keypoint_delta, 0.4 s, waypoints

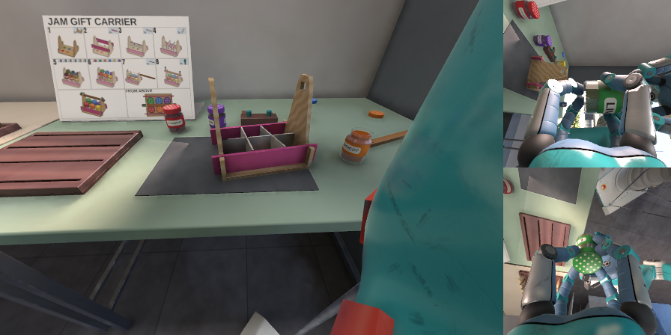R -221 -91 133, -4 100 -3, -47 -5 -88, 35, tips 0 -23 121, 24 0 122, 0 25 122, -25 0 122. L -221 -32 133, 53 1 85, -60 -71 38, 34, tips 0 34 122, 13 0 117, 0 -13 116, -35 0 121. Base. Head -49 38. Camera 184, 0 61 79, 100 0 0

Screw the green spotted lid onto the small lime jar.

R500499500492500488507501513t500531479i457500465m500456465r542500467 L502501499492496503498502501t500502500i502500500m500499500r499500501 B500500500
